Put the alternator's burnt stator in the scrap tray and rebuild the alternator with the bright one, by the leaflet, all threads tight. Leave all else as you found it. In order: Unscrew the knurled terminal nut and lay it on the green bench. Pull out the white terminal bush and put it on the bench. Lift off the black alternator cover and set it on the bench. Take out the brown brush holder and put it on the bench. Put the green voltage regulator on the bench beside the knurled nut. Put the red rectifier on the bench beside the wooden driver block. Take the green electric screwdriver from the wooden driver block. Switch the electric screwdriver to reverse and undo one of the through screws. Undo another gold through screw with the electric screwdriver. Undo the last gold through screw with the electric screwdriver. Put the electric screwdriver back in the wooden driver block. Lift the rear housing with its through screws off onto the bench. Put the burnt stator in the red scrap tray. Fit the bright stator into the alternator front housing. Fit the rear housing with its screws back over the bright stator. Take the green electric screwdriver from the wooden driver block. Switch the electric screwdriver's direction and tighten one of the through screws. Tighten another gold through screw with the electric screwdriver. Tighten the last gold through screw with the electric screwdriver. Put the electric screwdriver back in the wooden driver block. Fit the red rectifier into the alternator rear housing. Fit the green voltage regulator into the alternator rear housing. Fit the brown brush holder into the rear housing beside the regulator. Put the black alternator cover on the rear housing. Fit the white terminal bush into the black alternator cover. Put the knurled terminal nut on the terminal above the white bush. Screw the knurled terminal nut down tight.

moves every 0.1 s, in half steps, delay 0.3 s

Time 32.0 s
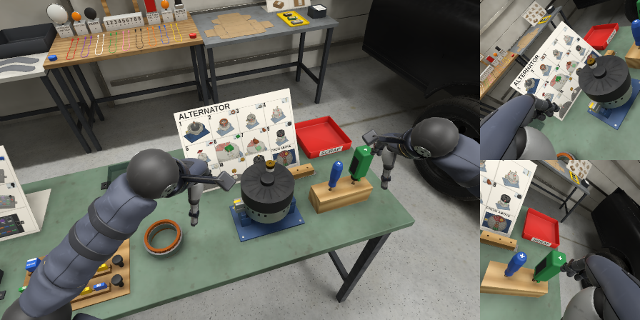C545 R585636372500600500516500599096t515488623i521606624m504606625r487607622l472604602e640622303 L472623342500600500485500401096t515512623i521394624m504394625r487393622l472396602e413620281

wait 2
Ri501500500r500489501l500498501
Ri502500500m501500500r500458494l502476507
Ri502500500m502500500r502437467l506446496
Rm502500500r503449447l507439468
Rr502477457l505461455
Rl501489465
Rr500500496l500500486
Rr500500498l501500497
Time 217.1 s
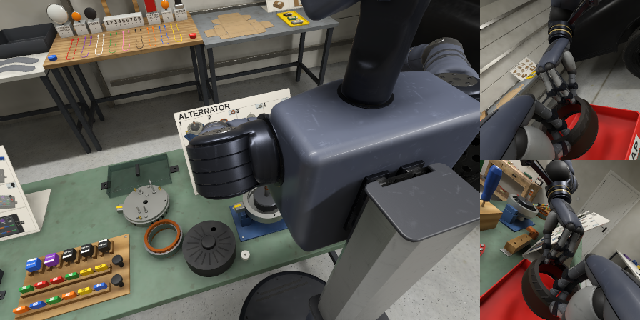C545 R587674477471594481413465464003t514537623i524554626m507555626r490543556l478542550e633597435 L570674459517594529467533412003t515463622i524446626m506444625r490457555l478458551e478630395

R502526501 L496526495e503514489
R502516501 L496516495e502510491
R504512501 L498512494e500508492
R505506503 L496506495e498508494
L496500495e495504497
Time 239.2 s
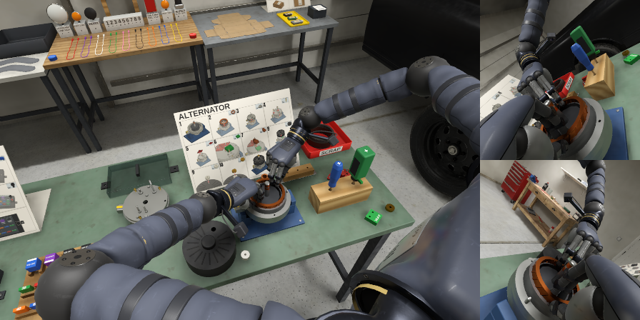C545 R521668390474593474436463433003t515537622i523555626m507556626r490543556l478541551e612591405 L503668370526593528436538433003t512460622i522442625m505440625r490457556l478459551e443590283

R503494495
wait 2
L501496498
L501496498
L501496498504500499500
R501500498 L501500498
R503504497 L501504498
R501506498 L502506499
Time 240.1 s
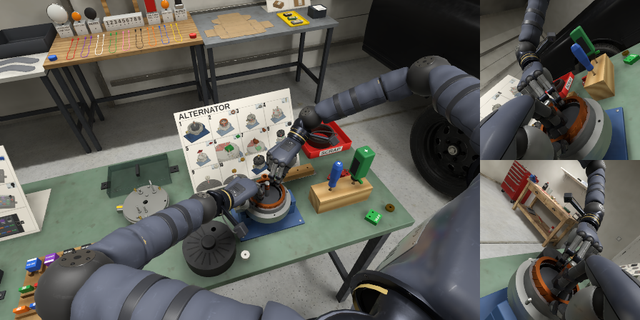C545 R522668389474593474435463433003t515537622i523555626m507556626r490543556l478541551e612591405 L503668370525593528436538433003t512460622i522442625m505440625r490457556l478459551e443590283

R501506498 L502506499
L501502498
R501500498t507542472m497474482 Lt510459471
hold
hold
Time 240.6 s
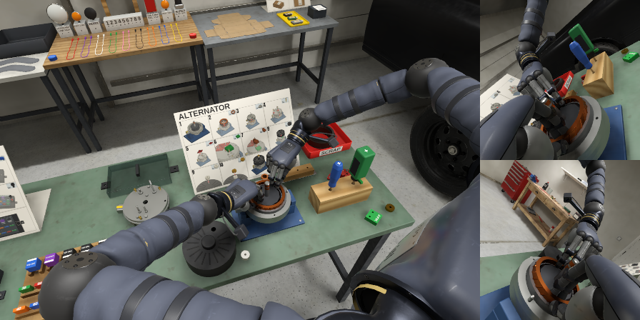C545 R522670389474593474436463433003t515537622i523555626m507556626r490543556l478541551e611592404 L503670370525593528436538433003t512460622i522442625m505440625r490457556l478459551e443592283

R501502498500500500500t504524490i498486494m499486493 L502504499500500500500t505477489i499513495m500512494
Rt501500500i500499500m500499500 Lt499500500i500501500m500501500
Rt500498500i500502500m500501500 Lt500502500i500499500m500499500
Rt500497500i499503500m499503500 Lt500503500i499497500m500498500
Rt500497499i499504499m499504499 L500504500501500498500t500504500i499496500m500497500
Rt501493501i500508500m499509499r500499502l500499502 Lt501511501i500492500m500492500r500501502l500501501
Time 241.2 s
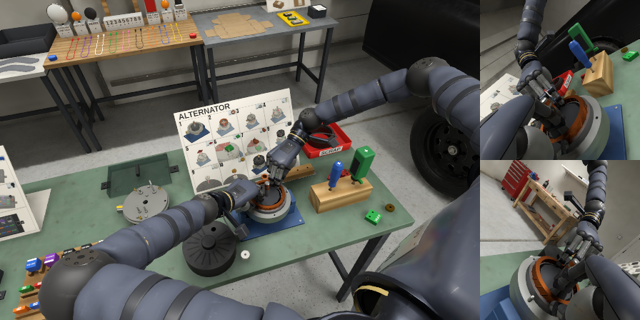C545 R522670389475593475435464433006t514536622i523557626m507557627r490543556l478541551e611591405 L503670370524593528435537433006t512461622i522440626m505439626r490457556l478459551e444591283

Rt501489502i500509500m500509499r500498506l500499504 L499504498t503513502i501495500m501494500r500501504l501503503
Rt502488503i501506500r500498506l500499503 L499504498t504514503i502497500m501498500l500502505
Rt501490503m500502500r500498504l501499505 Lt503507502r500501506
Rt500500501r500500504 Lt501500501l500500502
Rt500504500l501499504 Lr500501505l501500502
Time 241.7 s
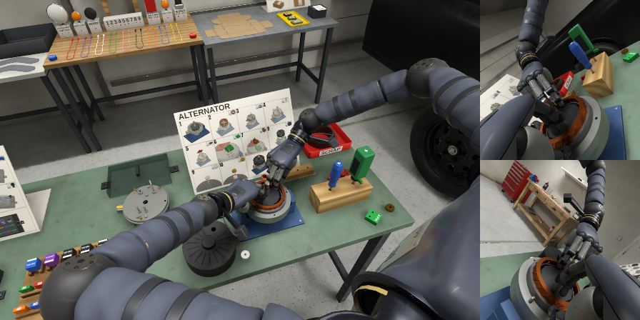C545 R522670389474593474436463433026t515526624i523566626m507567626r490541561l478540554e611592404 L503671370525593528436538434026t514474624i522433626m506432625r490459560l479461554e444593283

Rr500500502l500500502 Lr500500502
Rr500500502 Lr500500502l501500502
Rl500500501 Ll500500502
R500490500 L500492500
R500474500 L500476500
R500454500 L500454500
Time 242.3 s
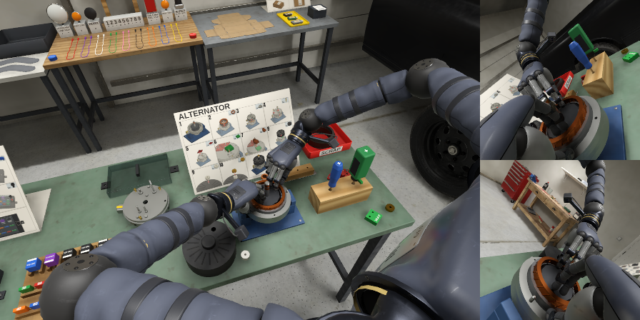C545 R522670389474593474435463433025t515526624i524567625m506567626r490540566l478539559e611592404 L503671370525593528436538433025t515473624i523433626m506433626r490460566l479461558e443593283

R500436500 L502434499
R501434498 L502434499
R501448498 L502448499
R500470500 L502470499
R498488501 L500488500
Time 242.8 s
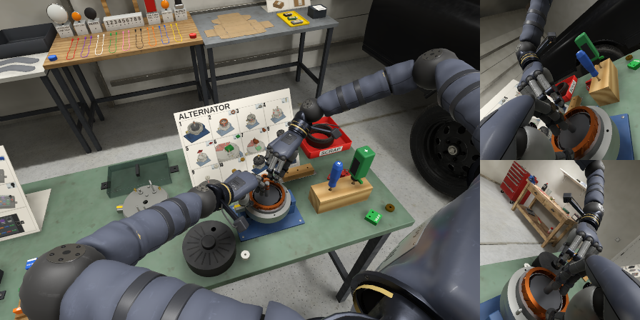C545 R522657389474593474435463433025t515526624i524567625m506567626r490540566l479539560e615584405 L503658370525592529436538433025t515474624i523433626m506433626r490460566l478461559e442582282

L498498501
hold
hold
R502500499
hold
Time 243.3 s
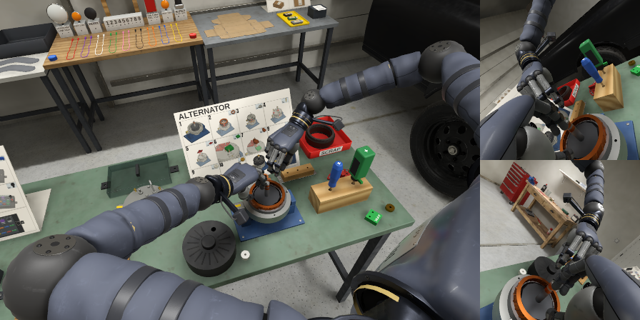C545 R522653389474593474435463433025t515526624i524567625m506567626r490540566l479539560e615582405 L503654370525592528436538433025t515474624i523433626m506433626r490460566l478461559e442578282

R501502502 L498502501
R501502502
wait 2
B501500500
B508500503
B521500509
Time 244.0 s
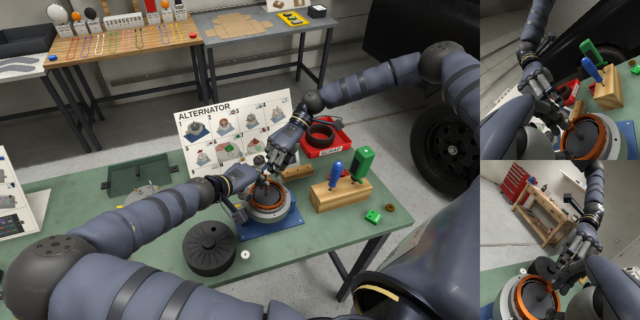C545 R522654389474593474435463433025t515526624i524567625m506567626r490540566l479539560e615582405 L503654370525592528436538433025t515474624i523433626m506433626r490460566l478461559e442578282

B536501516
B547501522
L488506508 B552501522
B552501522
B548501521
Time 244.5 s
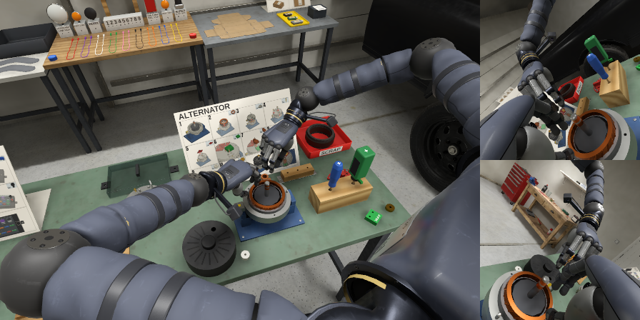C545 R513653396474593474438463431025t515526624i524567625m506567626r490540566l479539560e602582418 L494653376524592529438538432025t515474624i523433626m506433626r490460566l478461559e434578288

B539501517
L507496496 B526501510
B511500503
hold
hold
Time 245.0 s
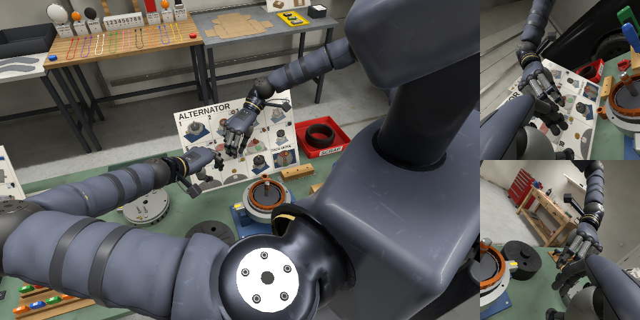C545 R487654411477593471443463427025t515526624i524567625m506567626r490540566l479539560e578582437 L470654390523592531443538427025t515474624i523433626m506433626r490460566l478461559e419578296

hold
hold
hold
hold
hold
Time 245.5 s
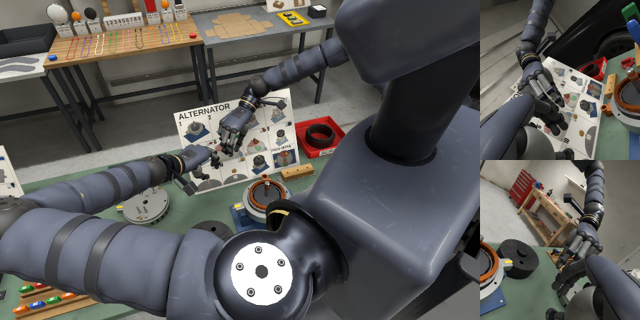C545 R487653411477593472443463426025t515526624i524567625m506567626r490540566l479539560e578582437 L470654390522592531443538427025t515474624i523433626m506433626r490460566l478461559e419578297

L503498497
hold
R498500501500502500500t500497500i500504500m500503500 L496500501t500504500i500496500m500496500
R489504497497512497500 L482504501498496501500t500508500i500491500m500492500
R481508493496524495500i500503500 L463508500494492502500m500492500
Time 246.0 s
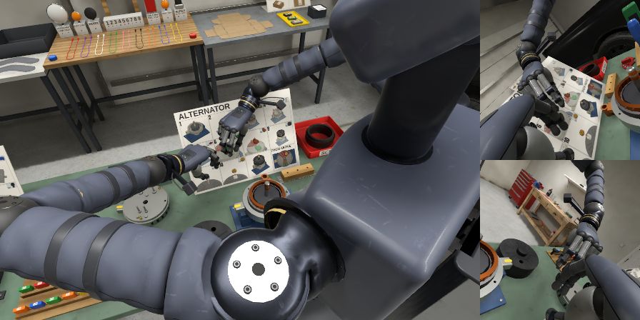C545 R487653412477593471443463427025t515526624i524567625m506567626r490540566l479539560e578582437 L470654391522592531443538427025t515474624i523433626m506433626r490460566l478461559e419578297

R478510488496532493500 L439512497492486502500
R478510488495534491500 L418514497488480503500
R476510488495536491500 L403518497487476504500
R474510489496536493500 L400520500487476504500
R472510489496536493500 L398520500487476504500
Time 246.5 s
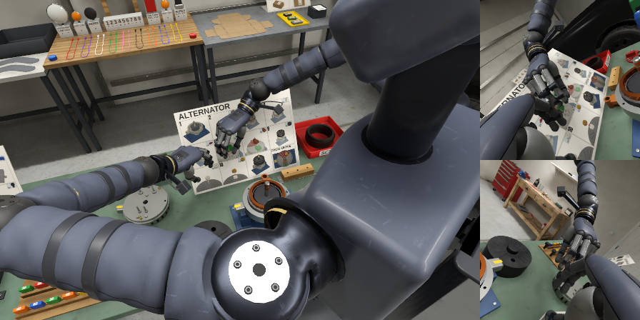C545 R483655410476593473429464440031t515524624i524570625m507570626r490540566l479539560e578582437 L460656391519594528449534421041t515481624i523424626m506425626r490460566l478461559e419576295

R474510489496536493500 L398520498487476506500
R476510488496536493500 L398518498487476506500
R475510486496534493500 L399518498485476504500
R473510487495534491500 L398520498485476504500
R474512489495536491500 L398520500487476506500e503514518
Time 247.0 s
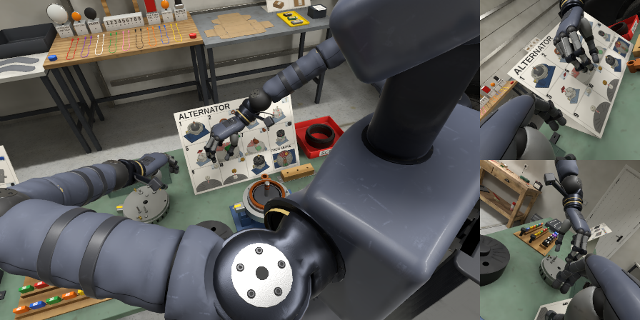C545 R476658407475594477410469469032t515524624i524570625m507570626r490540566l479539560e574579437 L431662390510598519467522408042t515481624i523424626m506424626r490460566l478461559e420572297

R474510489496536493500 L398520500487476506500e501528518
R473510487494536493500 L398522498487476506500e502536522
R473510487494536493500 L402528499487478506500e505546526
R474510489494536493500 L412540498488480503500e509564531
R474512489494534495500 L442562500492486502500e513578523
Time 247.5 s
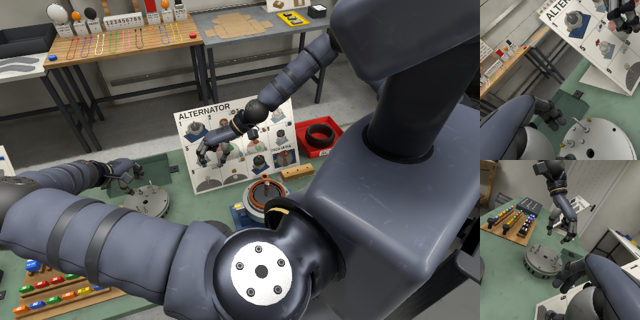C545 R468661404475595481403475503032t515524624i524570625m507570626r490540566l479539560e563575435 L403667390503600508489508401042t515481624i523424626m506424626r490460566l478461559e421577303

R474512489494534495500 L473580500495492504500e514588519
R474510489493536496500e465520487 L492570500e517566514
R473510487493536498500e475534493 L498544499
R478512488493536498500e472538489 L502520499
R476510488491536498500e465528485
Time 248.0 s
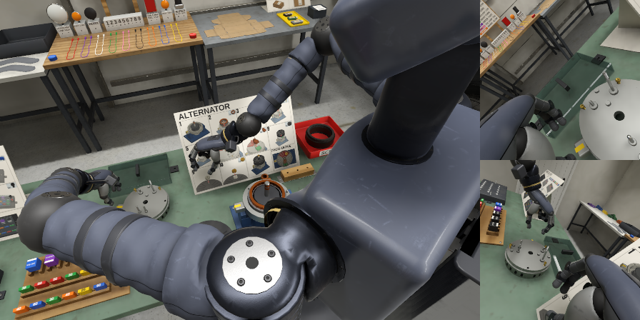C545 R461664402474595483409481536032t515524624i524570625m507570626r490540566l479539560e552576431 L387683389501600499502499400042t515481624i523424626m506424626r490460566l478461559e424596310

R476510488492536500500
R473510487492536500500
R473512487492536500500
R475512486490534503500
R476510488490534503500e477552479
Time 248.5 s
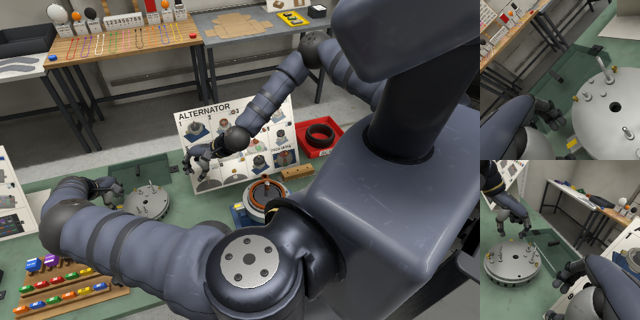C545 R454667398470594485426487566032t515523624i524570625m507570626r490540566l479539560e543585427 L386687389500600500502500400042t515481624i523424626m506424626r490460566l478461559e425599311

R476510490492536502500e474548476
R476512488492536502500e466536470
R473512487490536503500e466528468
R473510487490536503500
R476512488492534502500
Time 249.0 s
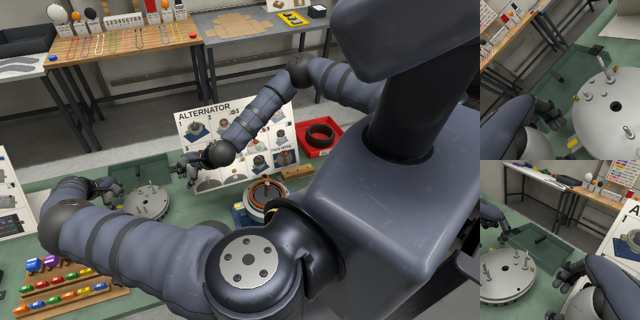C545 R447670395463592488453493588032t515523624i524570625m507570626r490540566l479539560e535596421 L387687389500600500502500400042t515481624i523424626m506424626r490460566l478461559e425599310

R476512488492534502500
R474510489491536505500
R473512487491536505500e475542455
R475518486492534502500e481556449
R480532489492530502500e487560448 L500500500
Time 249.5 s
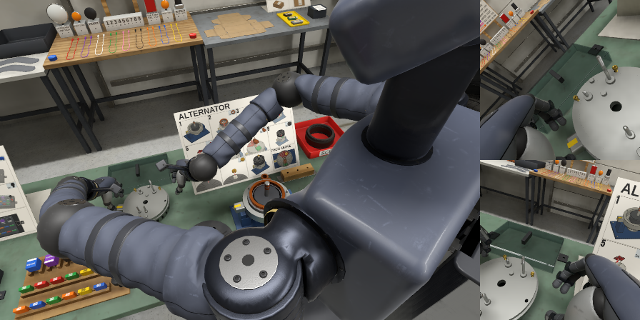C545 R439674392458590493484500599032t515523624i524570625m507570626r490540566l479539560e526604410 L386687389500600500502500400042t515481624i523424626m506424626r490460566l478461559e425599310

R484546494494524502500e491556448
R491546496e499550461
R498538499501504502500e507540475
R502522501e507524490
hold
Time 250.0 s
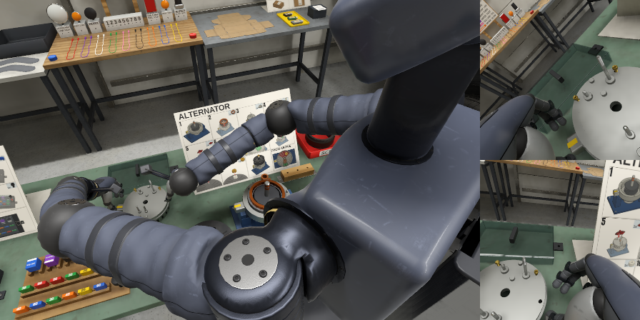C545 R433682390455589499512507599032t515523624i524570625m507570626r490540566l479539560e523619397 L387687389500600500502500400042t515481624i523424626m506424626r490460566l478461559e425599311

hold
hold
hold
hold
R498498501
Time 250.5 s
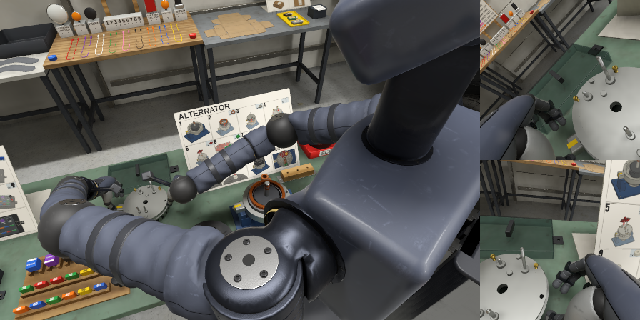C545 R433686390454589499512507599032t515523624i524570625m507570626r490540566l479539560e524622396 L386687389500600500502500400042t515481624i523424626m506424626r490460566l478461559e425599311

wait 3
L496488501
L492472500500498500500
L489458499
L487450499502496499500
L487456499
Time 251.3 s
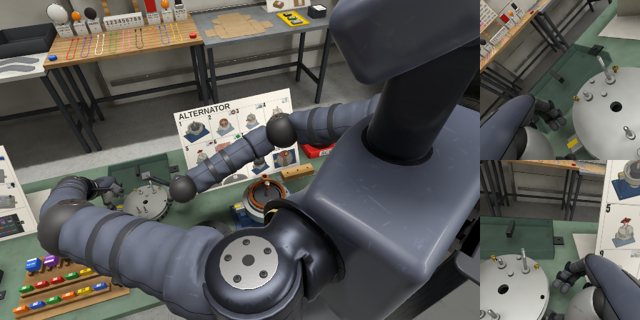C545 R433686390454589499512507599032t515523624i524570625m507570626r490540566l479539560e523622396 L386685389500600500502500400042t515481624i523424626m506424626r490460566l478461559e424597310

L492470500499498498500
L496484501
hold
hold
hold
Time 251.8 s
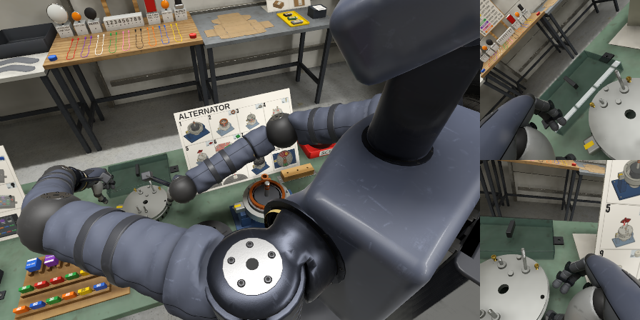C545 R433686390454589499512507599032t515523624i524570625m507570626r490540566l479539560e523622396 L383675389501600500505500400042t515481624i523424626m506424626r490460566l478461559e423590309

hold
L502500501
L505498509504502501500
L507494519511502501500
L510492526515502502500e499504502
L512490536518504503500e504504505
L515486544522504504500e504506505
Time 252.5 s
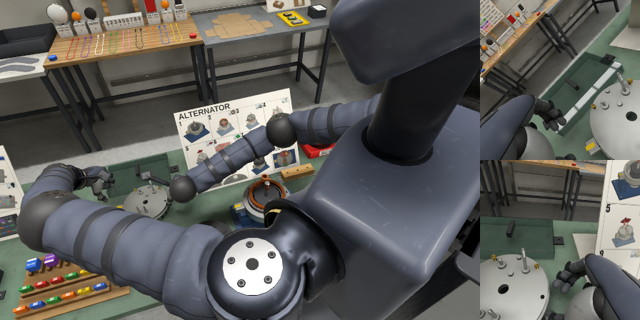C545 R433686390454589499512507599032t515523624i524570625m507570626r490540566l479539560e523622396 L383674391500600503504502400042t515481624i523424626m506424626r490460566l478461559e423591308

L514484548526502503500e504512501
L513480551528498504500e501518502
R500500500 L509478552529496508500e502516501
L504478551527494509500e507514502
L501478548526490509500e505520503
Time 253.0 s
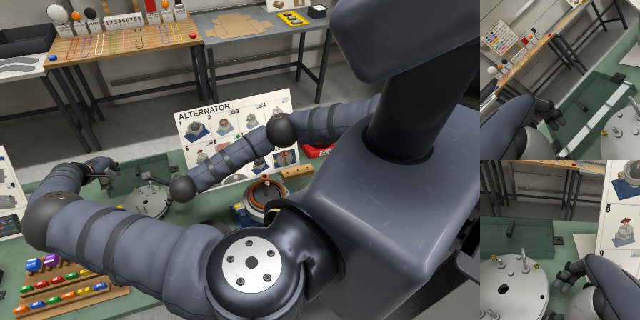C545 R433686390454589499512507599032t515523624i524570625m507570626r490540566l479539560e523622396 L387671403498597522501522403042t515481624i523424626m506424626r490460566l478461559e424593309

L498482542522484510500e504522499
L495488533517482510500e504522499
L493496525512480507500e506522500
L494506516506480505500e507524502
L496514507497480503500
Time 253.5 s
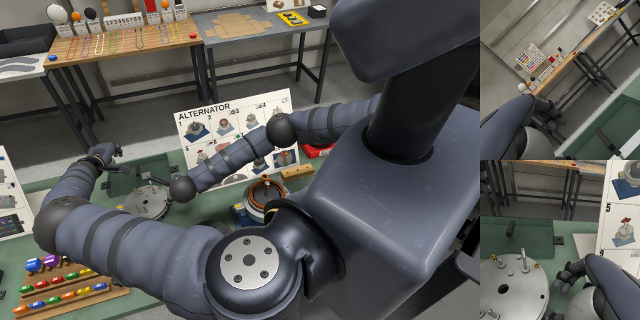C545 R433686390454589499512507599032t515523624i524570625m507570626r490540566l479539560e523622396 L387665416486589543508544411042t515481624i523424626m506424626r490460566l478461559e425598310

L495520497490480501500
L490524486485482498500e503522497
L482526474480486497500e502522493
L478530459474490497500e501520487
L475526451470494496500e501518487
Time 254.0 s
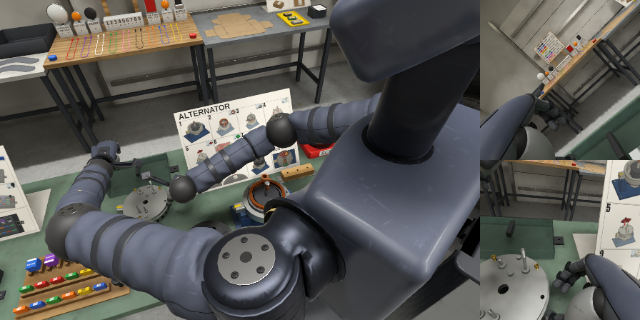C545 R433686390454589499512507599032t515523624i524570625m507570626r490540566l479539560e523622395 L384668418476589538523544413042t515481624i523424626m506424626r490460566l478461559e426603310

L480524445469500494500e498512486
L486520446473506491500e497510484
L494516450476510488500e499506484
L503512453480514487500e498508486
L509508458485516485500e496508487
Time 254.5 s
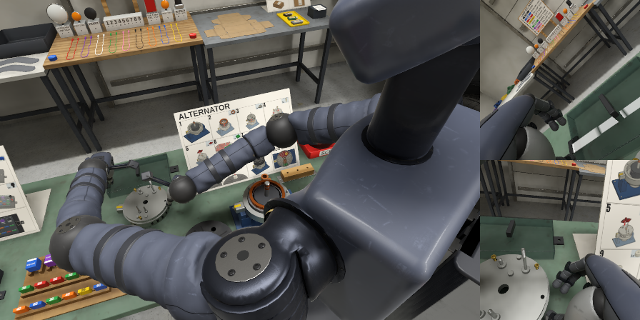C545 R433686390454589499512507599032t515523624i524570625m507570626r490540566l479539560e523622395 L379676405479597513529519406042t515481624i523424626m506424626r490460566l478461559e426608307

L511504466490518486500e499508488
L513498471492518488500
L514498477495518489500
L511496482497516490500
L511496487500512492500
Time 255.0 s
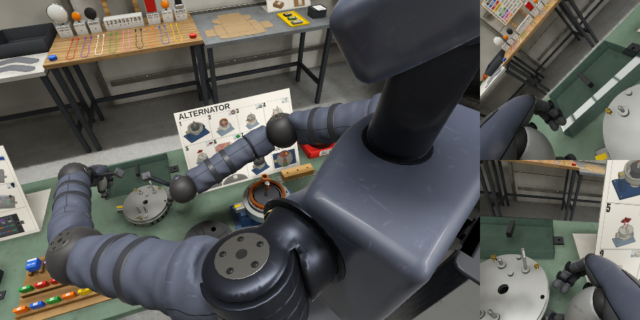C545 R433686390454589499512507599032t515523624i524570625m507570626r490540566l479539560e523622395 L381678393492600501517502401042t515481624i523424626m506424626r490460566l478461559e426610303

L508496491500508494500
L505498494501506496500
hold
hold
hold
